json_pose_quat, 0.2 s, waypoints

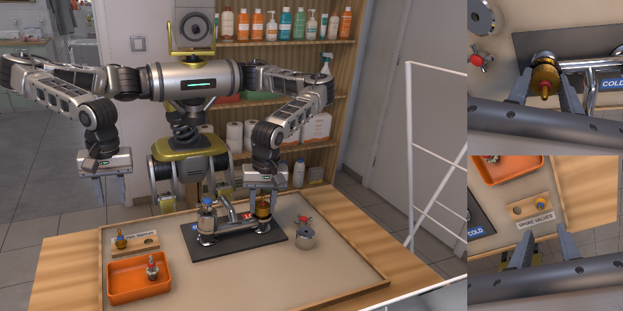R 430 -301 995, 0 0 -100, -10 -100 0, 36. L 492 63 926, 0 0 -100, -31 -95 0, 40. Base. Camera 1138 -274 1437, -84 33 -44, 35 94 2
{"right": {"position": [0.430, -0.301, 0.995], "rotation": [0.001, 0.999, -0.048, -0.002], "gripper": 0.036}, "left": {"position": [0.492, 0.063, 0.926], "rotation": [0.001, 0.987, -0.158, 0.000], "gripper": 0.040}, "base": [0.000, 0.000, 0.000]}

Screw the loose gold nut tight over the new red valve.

{"left": {"position": [0.491, 0.063, 0.926], "rotation": [0.000, 0.986, -0.165, -0.001], "gripper": 0.030}}
